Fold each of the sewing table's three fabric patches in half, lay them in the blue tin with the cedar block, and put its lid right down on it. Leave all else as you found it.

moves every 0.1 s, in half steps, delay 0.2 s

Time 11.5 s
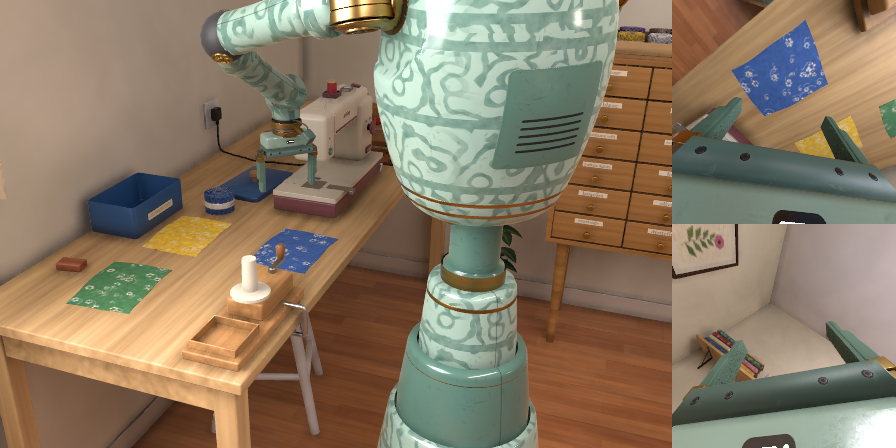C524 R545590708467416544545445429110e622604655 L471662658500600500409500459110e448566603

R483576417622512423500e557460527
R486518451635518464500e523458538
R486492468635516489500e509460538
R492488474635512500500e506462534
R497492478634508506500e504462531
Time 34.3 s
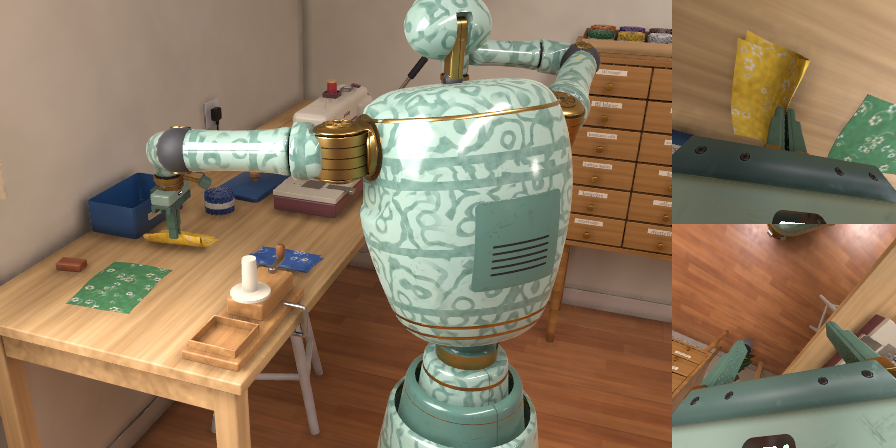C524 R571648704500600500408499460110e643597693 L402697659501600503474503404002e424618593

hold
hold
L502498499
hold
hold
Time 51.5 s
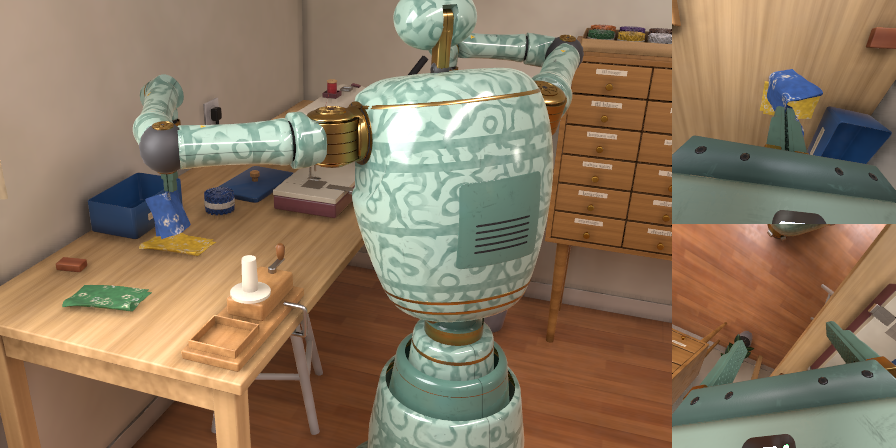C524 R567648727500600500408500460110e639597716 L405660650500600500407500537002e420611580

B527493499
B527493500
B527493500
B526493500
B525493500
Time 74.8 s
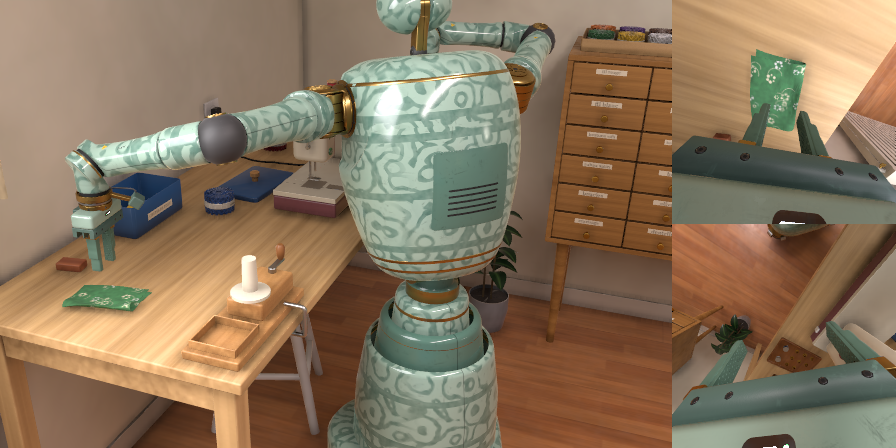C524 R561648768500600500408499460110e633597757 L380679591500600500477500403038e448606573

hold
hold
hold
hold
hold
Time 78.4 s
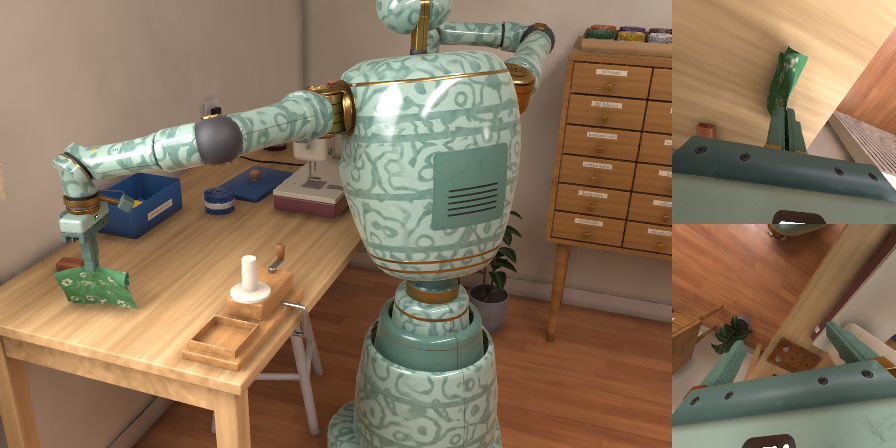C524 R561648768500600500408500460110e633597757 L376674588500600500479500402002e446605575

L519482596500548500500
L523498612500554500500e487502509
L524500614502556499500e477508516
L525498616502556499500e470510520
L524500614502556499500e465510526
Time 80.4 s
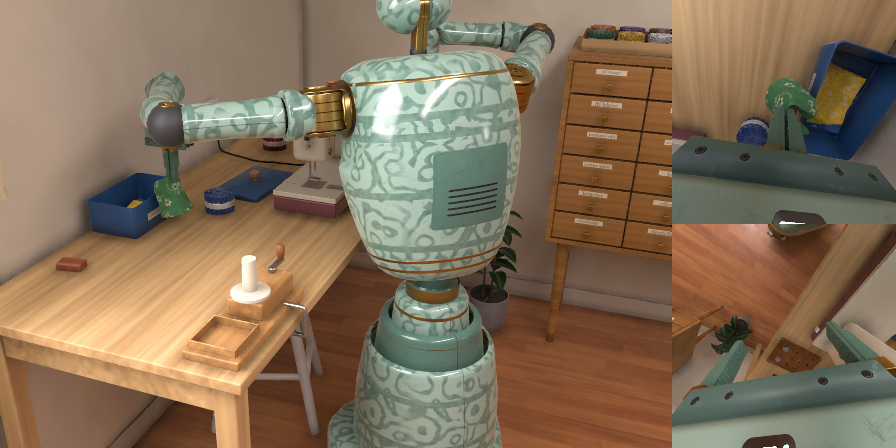C524 R561648768500600500408500460110e633597757 L398668690500600500407500536002e415613619

hold
hold
hold
L501498497
hold
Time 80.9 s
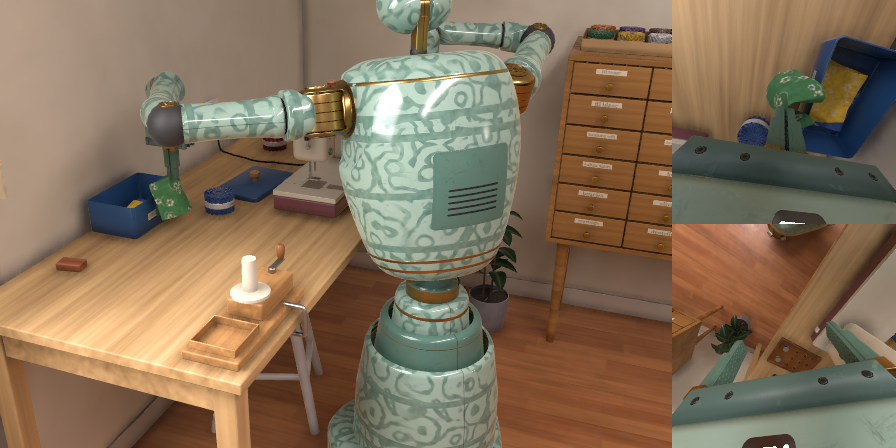C524 R561648768500600500408499460110e633597757 L398668690500600500407500537002e414613620

hold
hold
hold
hold
hold
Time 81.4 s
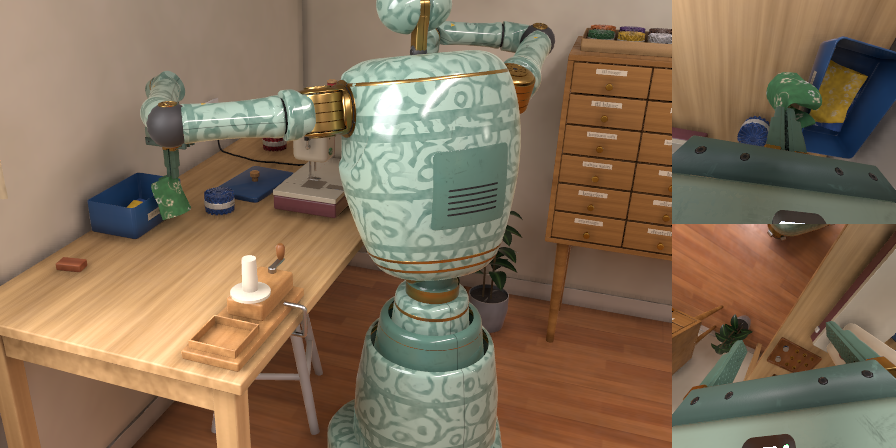C524 R561648768500600500408499460110e633597757 L398668690500600500407500536002e414613620

hold
hold
hold
hold
hold
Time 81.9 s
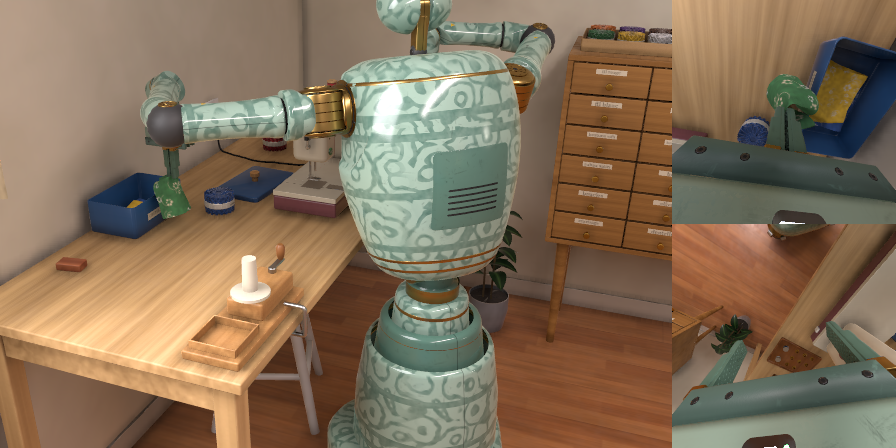C524 R561648768500600500408499460110e633597757 L398668690500600500407500536002e414613620

hold
hold
hold
hold
hold
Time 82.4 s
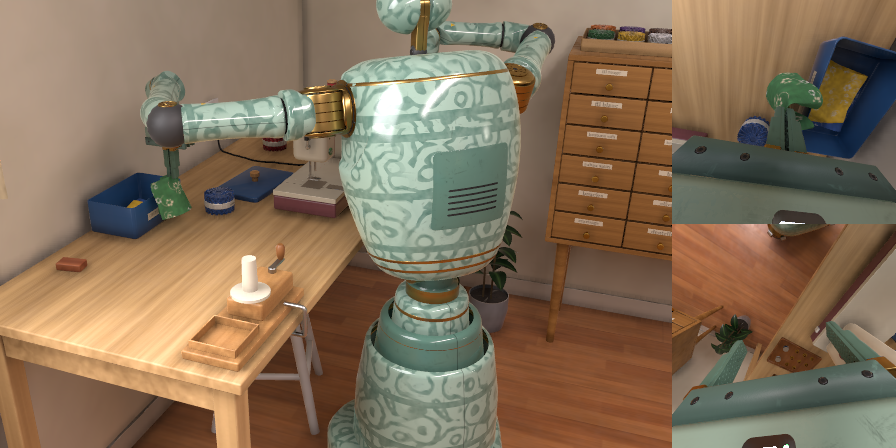C524 R561648768500600500408499460110e633597757 L398668690500600500407500536002e414613620

hold
hold
hold
hold
hold
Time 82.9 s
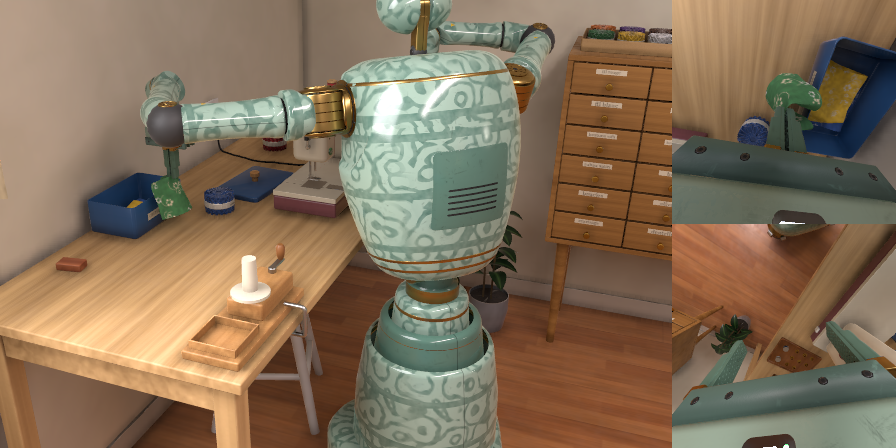C524 R561648768500600500408499460110e633597757 L398668690500600500407500536002e414613620

hold
hold
hold
hold
hold
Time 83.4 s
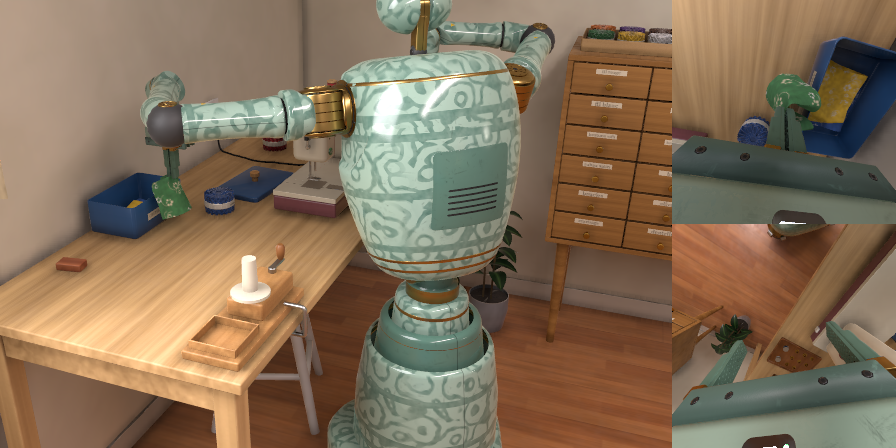C524 R561648768500600500408499460110e633597757 L398668690500600500407500536002e414613620

hold
hold
hold
hold
hold
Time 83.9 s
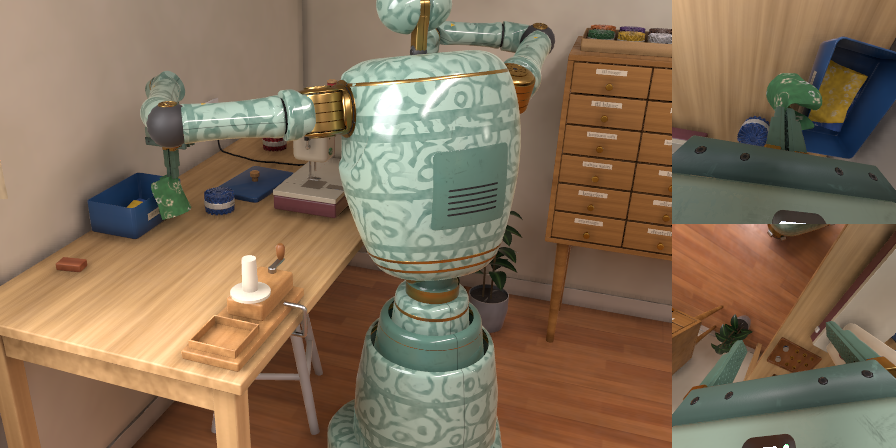C524 R561648768500600500408499460110e633597757 L398668690500600500407500536002e414613620

hold
hold
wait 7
L496484501
L492468503
L483454507
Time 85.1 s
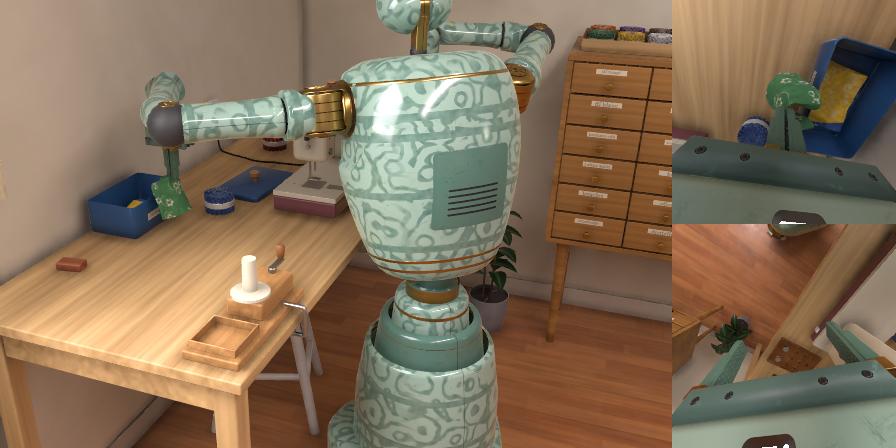C524 R561648768500600500408499460110e633597757 L398668690500600500407500536002e414613620

L475454510
L477486508
L485522506
L491544501
L497548499
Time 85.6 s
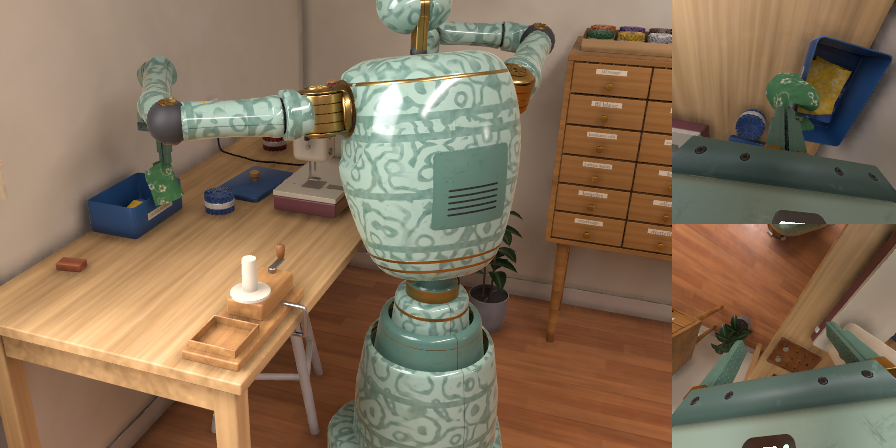C524 R561648768500600500408499460110e633597757 L393660692501600500407501536002e414613623

L502542499
L502532499
L502518499
hold
hold
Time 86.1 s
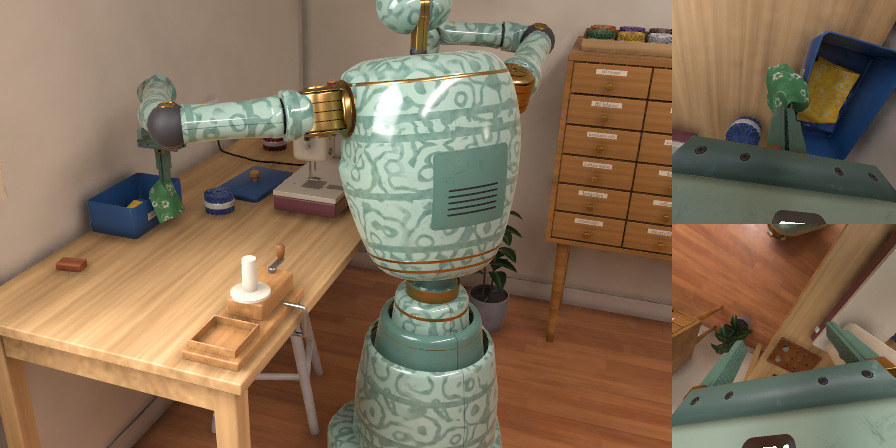C524 R561648768500600500408499460110e633597757 L392671692500600500407500536002e414614623

hold
hold
hold
hold
hold
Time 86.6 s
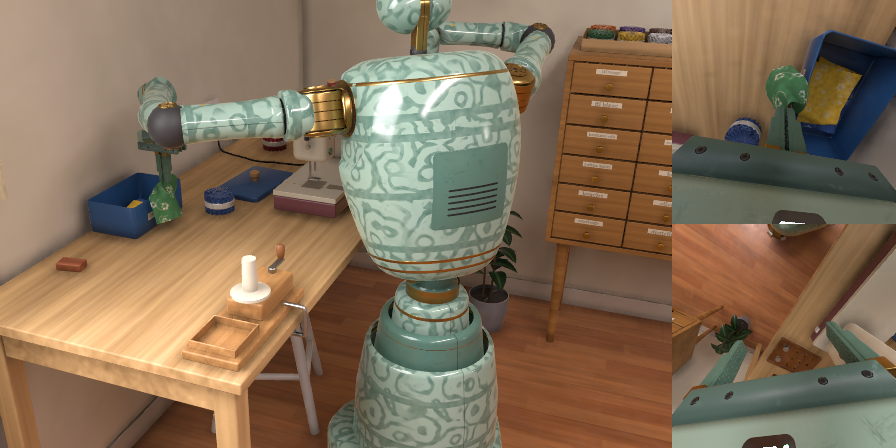C524 R561648768500600500408499460110e633597757 L392672692500600500407500536002e414615623

hold
hold
L502500511
L507500522
L511500534e495498528
L513500537
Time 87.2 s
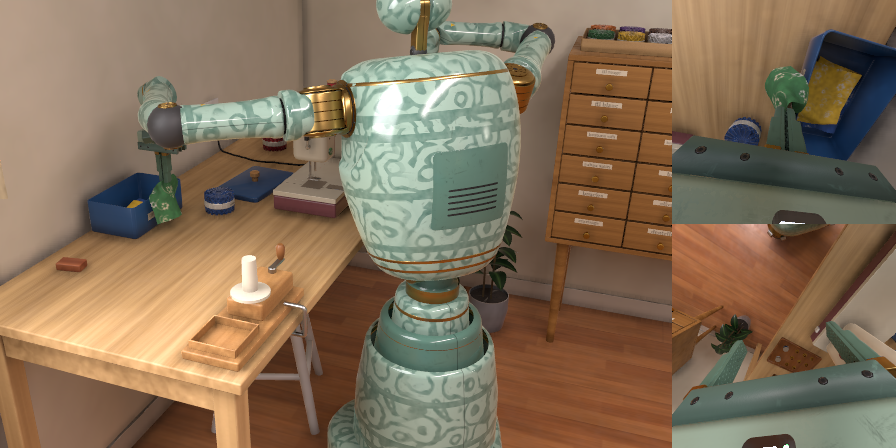C524 R561648768500600500408500460110e633597757 L393672694501600500407501536002e413615625

L512500540
L513502537
L511502534501500502500
L509500528
L506500515
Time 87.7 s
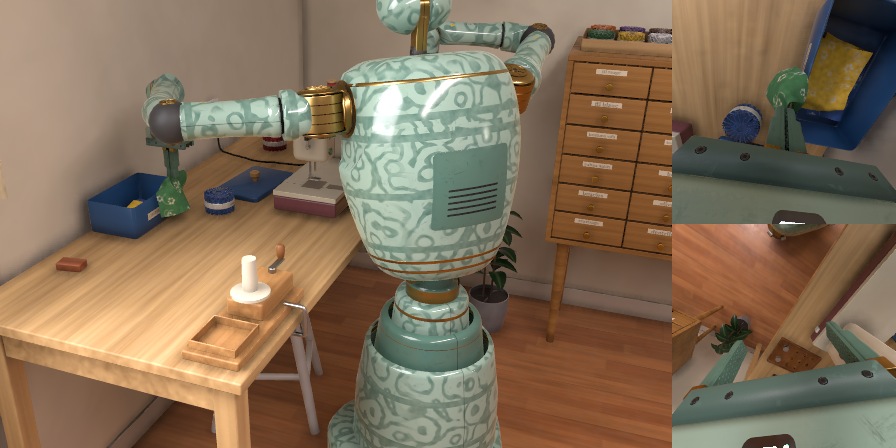C524 R561648768500600500408500460110e633597757 L396672703501600500407501536002e412615633

hold
hold
hold
hold
hold
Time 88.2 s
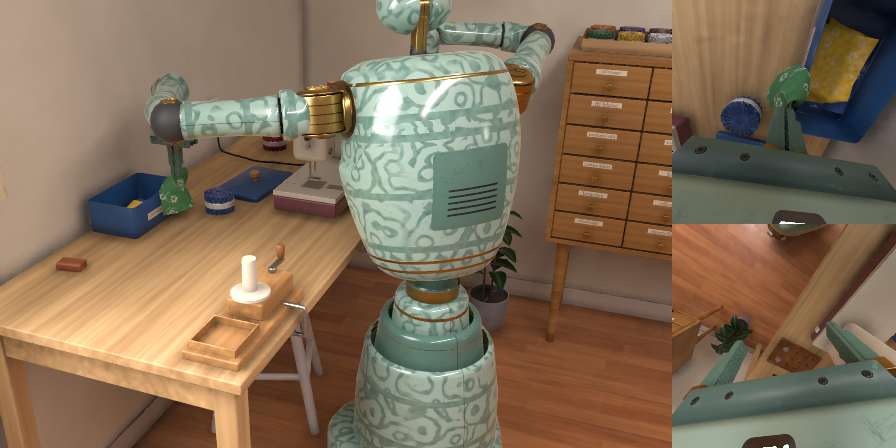C524 R561648768500600500408500460110e633597757 L397672706500600500407500536002e412616636

hold
hold
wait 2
L494498485
L487498463
L478498435
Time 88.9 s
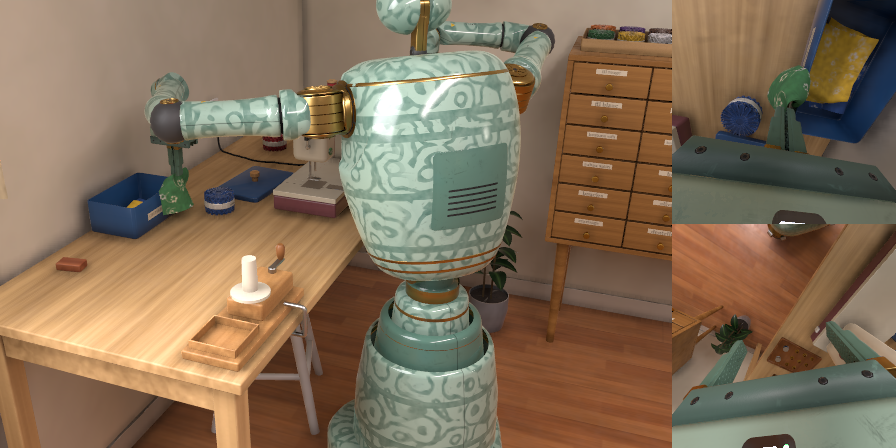C524 R561648768500600500408499460110e633597757 L397672706500600500407500536002e412616635

L471498414
L466498403
L466498403
L464500404499500498500
L464498404
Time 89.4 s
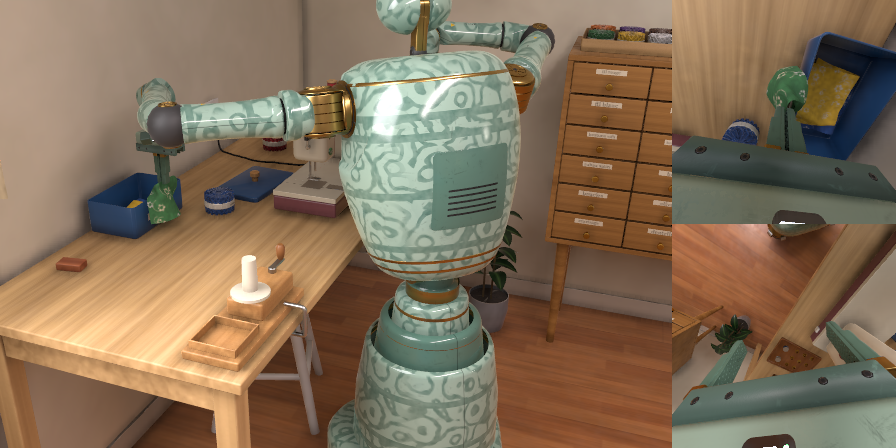C524 R561648768500600500408499460110e633597757 L390672689500600501407499536002e414614621

L466498417
L469500432
L473502449
L479500461
L488500479
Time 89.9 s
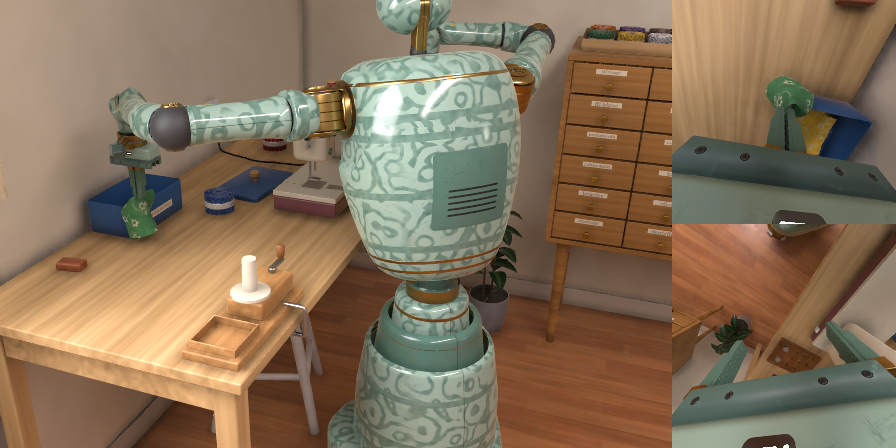C524 R561648768500600500408499460110e633597757 L380672665500600500407500536002e420610605

hold
hold
L500498500
hold
hold
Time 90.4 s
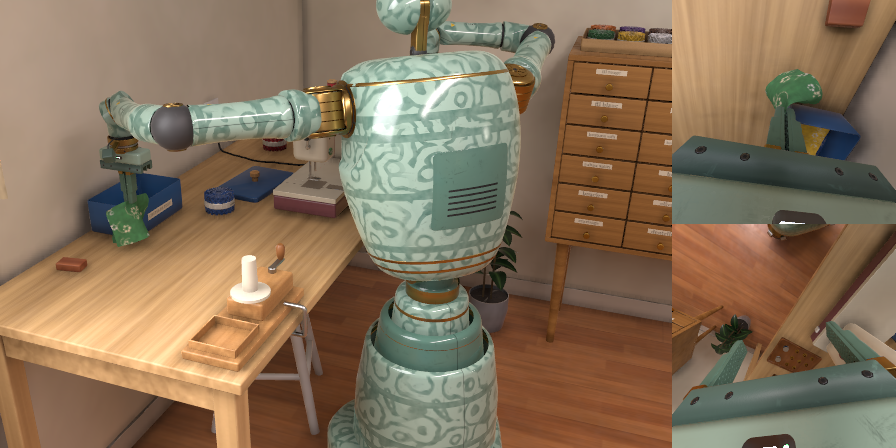C524 R561648768500600500408499460110e633597757 L378672662500600500407500536002e420609604

hold
hold
hold
hold
hold
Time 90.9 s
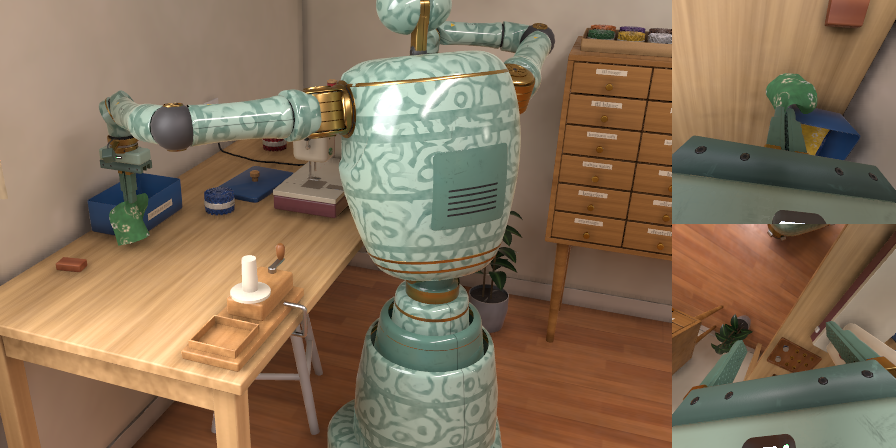C524 R561648768500600500408499460110e633597757 L378672662500600500407500536002e420609604

hold
hold
hold
hold
hold
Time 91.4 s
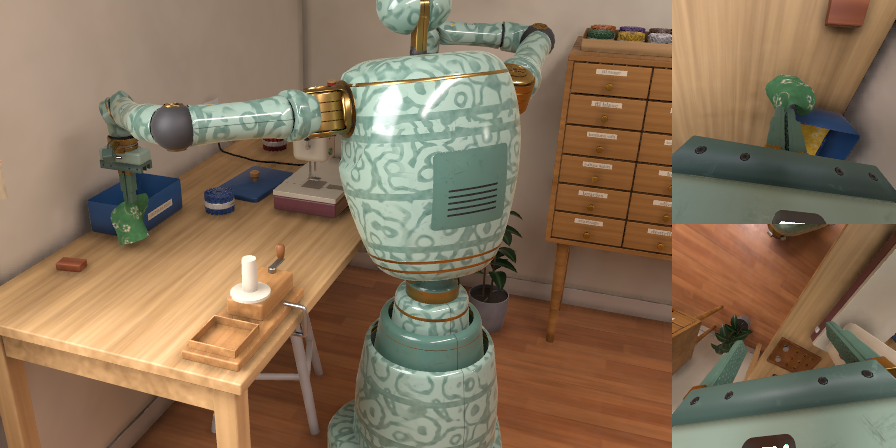C524 R561648768500600500408500460110e633597757 L378672662500600500407500536002e420609604

hold
hold
hold
hold
hold
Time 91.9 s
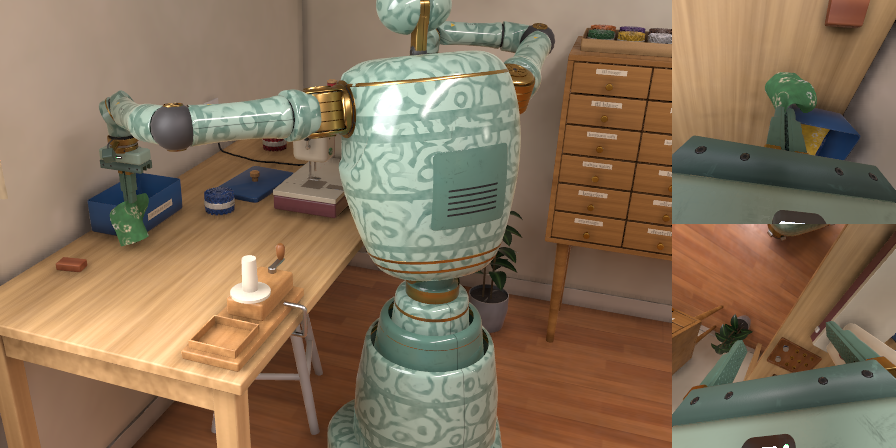C524 R561648768500600500408499460110e633597757 L378672662500600500407500536002e420609604

hold
hold
hold
hold
hold
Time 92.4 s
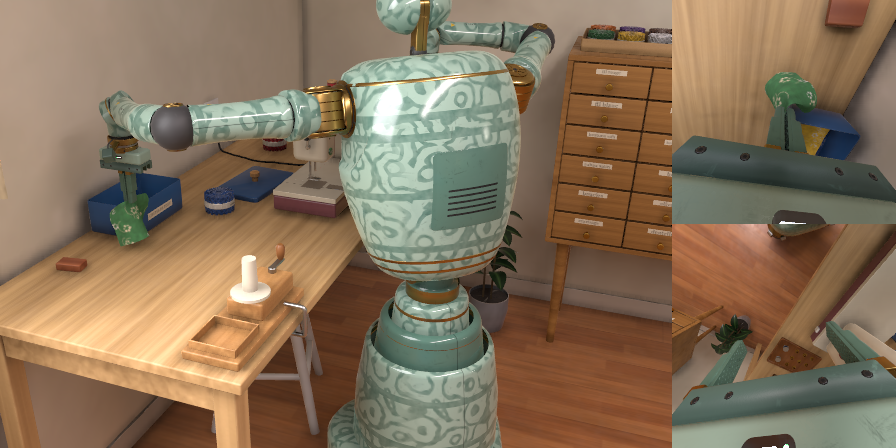C524 R561648768500600500408499460110e633597757 L378672662500600500407500536002e420609604

hold
hold
hold
L493506507
L487514516
L493514529
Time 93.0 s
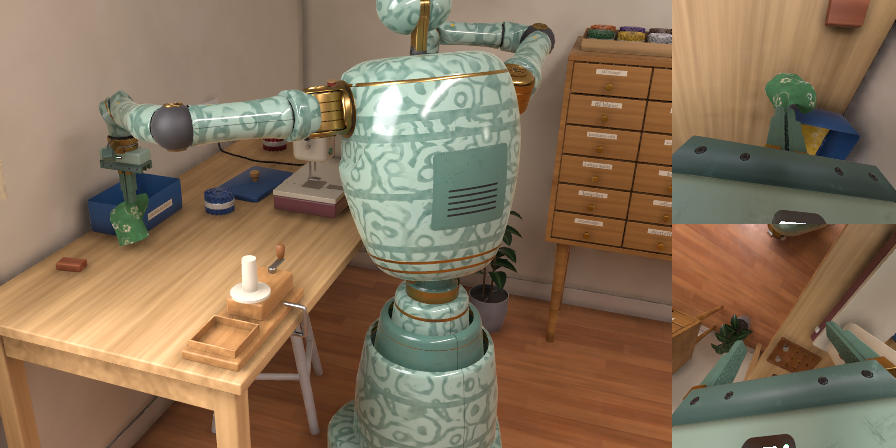C524 R561648768500600500408499460110e633597757 L378672662500600500407500536002e420609604

L504508541
L515504548
L519500550
L522498550
L523498552
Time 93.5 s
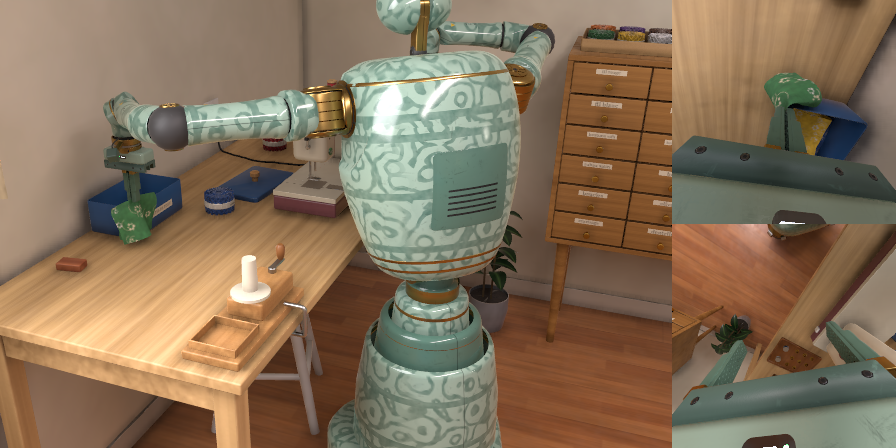C524 R561648768500600500408500460110e633597757 L378675671500600500407500536002e417611611

L523500552
L523498552
L525498551
L525496548
L521496541
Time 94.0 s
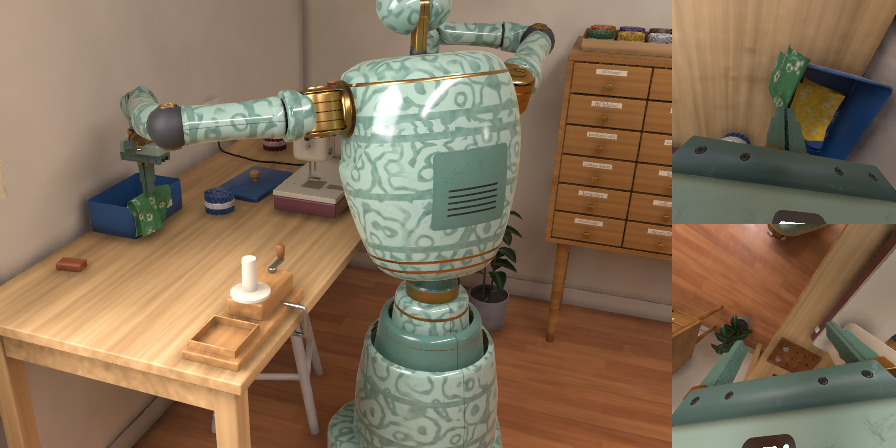C524 R561648768500600500408500460110e633597757 L385675687500600500407500536002e414614621

L517498532
L510500518
hold
hold
hold
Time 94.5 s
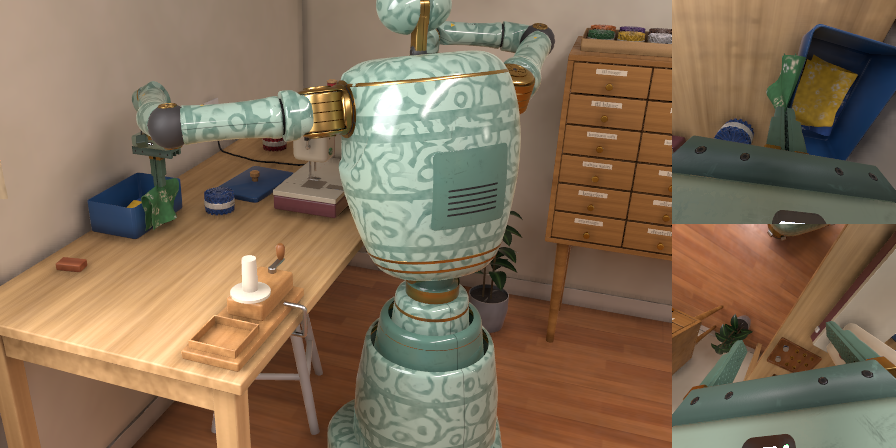C524 R561648768500600500408500460110e633597757 L388675694500600500407500536002e413616626

hold
hold
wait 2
L486500505
L471504510e497500521
L460520515499500503500e495502535
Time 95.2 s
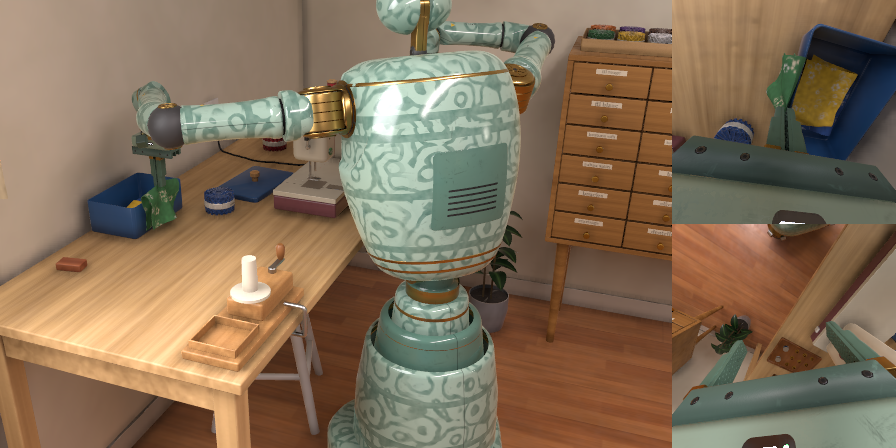C524 R561648768500600500408499460110e633597757 L388675694500600500407500536002e413616626

L455534519501500504500
L450542519504502509500
L447542519506500513500
L446540520507500517500
L449538520507500517500
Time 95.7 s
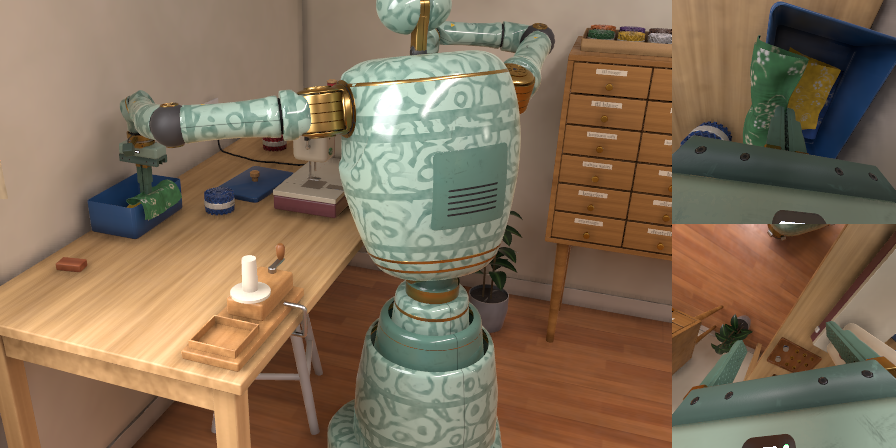C524 R561648768500600500408499460110e633597757 L377683698497600501407497537002e412618634

L452536518507500517500
L458530514506500515500
L466526514505502514500
L473520511504502509500
L486512505503500505500
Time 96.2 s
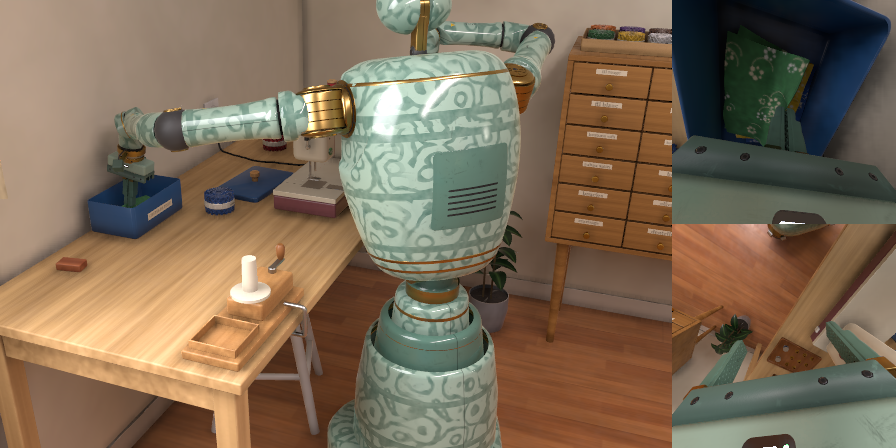C524 R561648768500600500408499460110e633597757 L364692703484599506408483536002e413622641

hold
hold
L500498500
hold
hold
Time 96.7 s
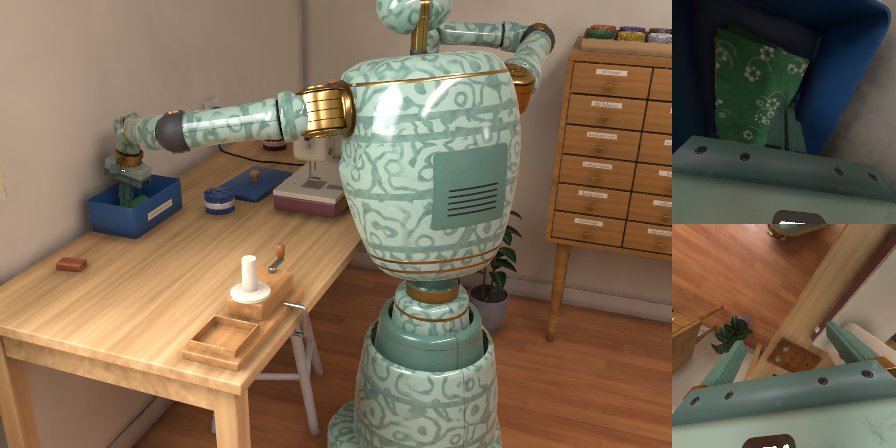C524 R561648768500600500408499460110e633597757 L361695704481598508409480536002e413624643

hold
L500498500500500500510
L498498501500500500517
L498494501
L499488498
L499470498
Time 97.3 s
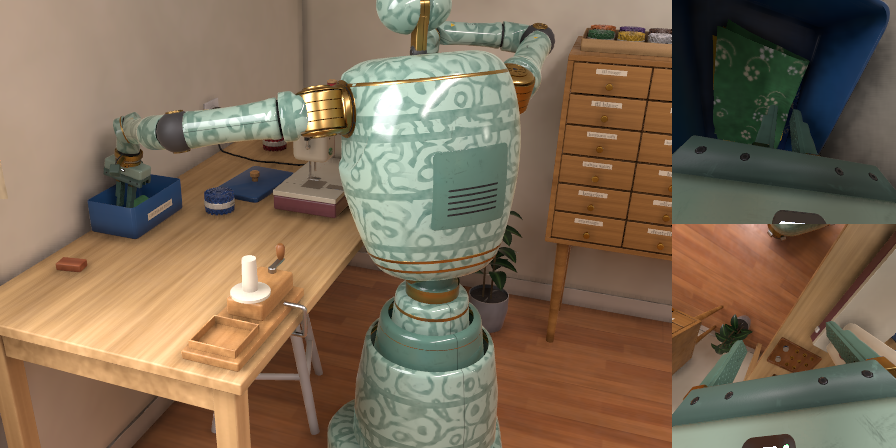C524 R561648768500600500408499460110e633597757 L361694704481598508409480536019e413624643

L503452498500500500505
L515436494497500492500
L528426484493500483508
L529426461492498477500
L518436434492496477511
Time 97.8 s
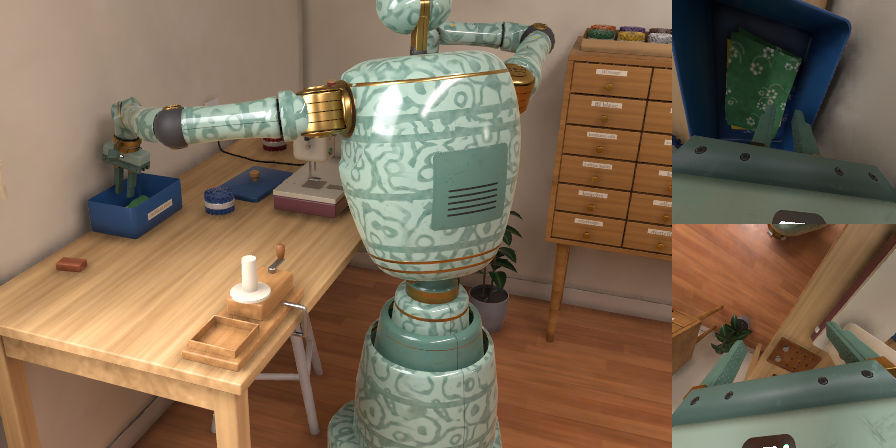C524 R561648768500600500408500460110e633597757 L364681703487599506408485536032e412619641

L497464410494494485500
L478494392497492492511
L469510383498492497500
L467510383499492498510
L467508383499492498500
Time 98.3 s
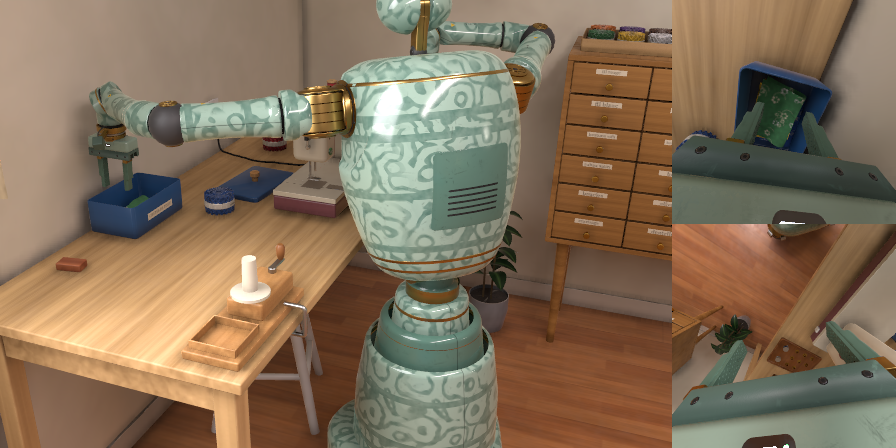C524 R561648768500600499408499460110e633597757 L363673682498600501405497532054e413616630

L467508383499492498511
L468510384499492498500
L468510384499492498510
L467508387499492498500
L470506395499492498504
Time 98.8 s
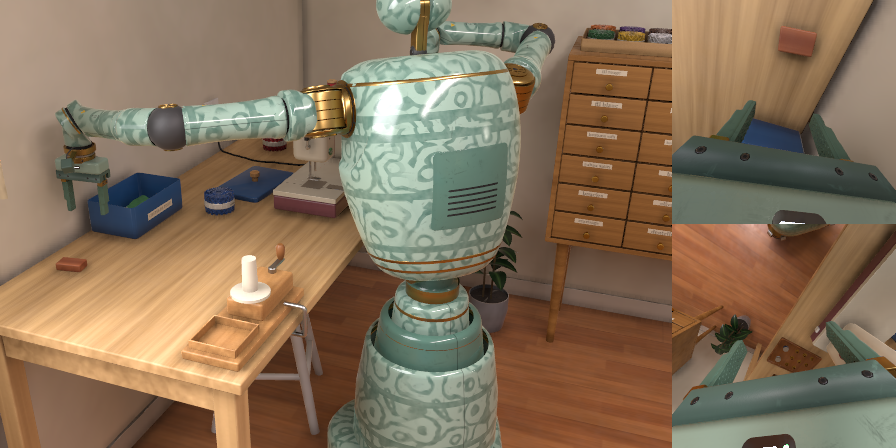C524 R561648768500600500408499460110e633597757 L354676652499600501403499525085e416613616

L478506421
L485504450500496500500
L493500476
hold
L500498500498500501500
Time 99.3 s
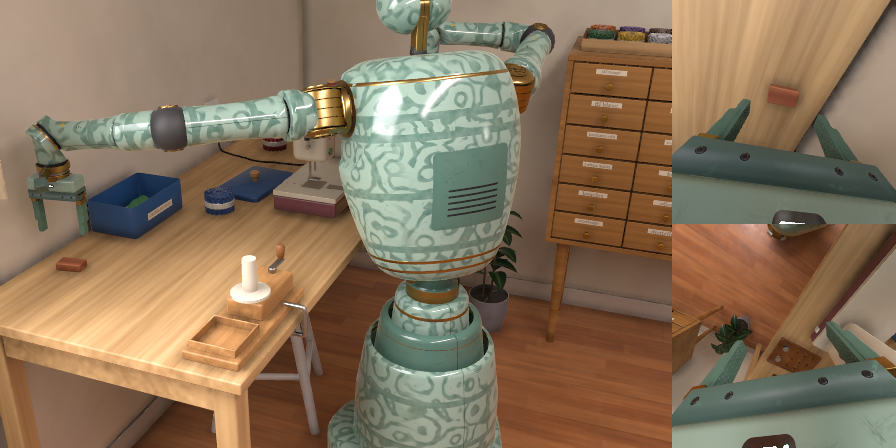C524 R561648768500600500408499460110e633597757 L347678631500600501402500520089e416613613

L500500500
hold
L502502499
L502514503
L502532506
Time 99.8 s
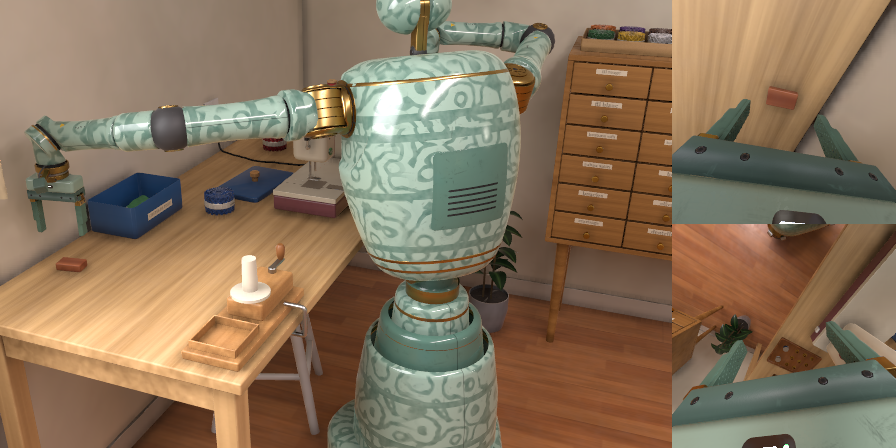C524 R561648768500600500408500460110e633597757 L347678630500600500402500520089e416613613

L504556509
L505572511
L503570508
L501558504
L501544502
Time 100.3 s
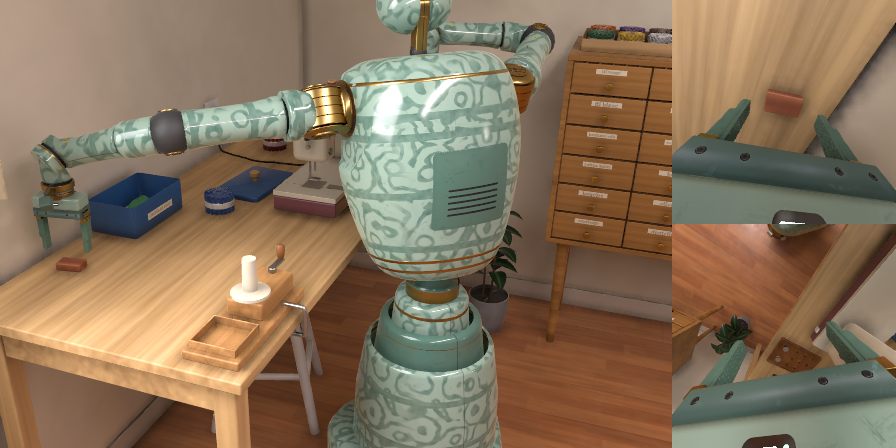C524 R561648768500600500408499460110e633597757 L348691633500600500402500520089e416616616

L500534500
L500520500
hold
hold
L502498499500500500460
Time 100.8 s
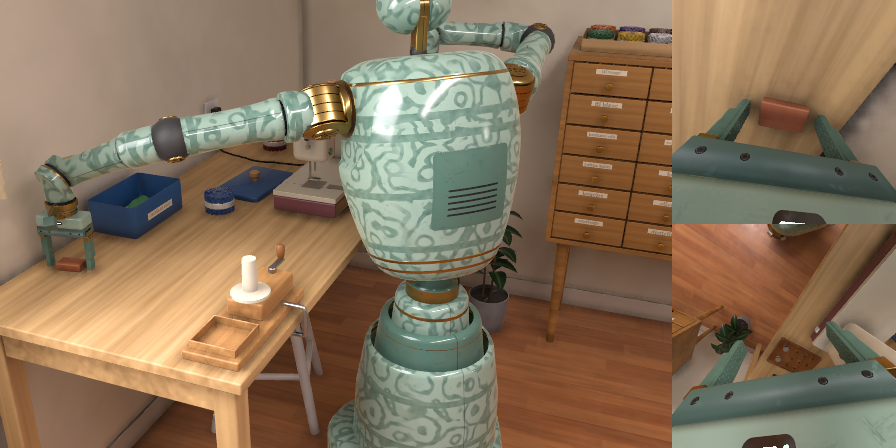C524 R561648768500600500408499460110e633597757 L348701633500600500402500520089e415621621

L502498499500500500460
L500498500500500500460
L500498500500500500490
L500500500500500500490
L502500499500500500490
hold
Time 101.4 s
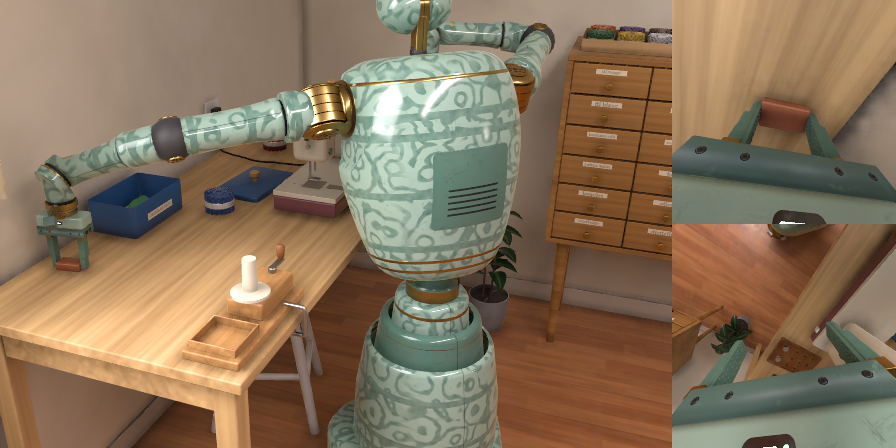C524 R561648768500600500408500460110e633597757 L348701633500600500402500520059e415621621

hold
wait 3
L500482500
L501462502
L503436508
L510418522
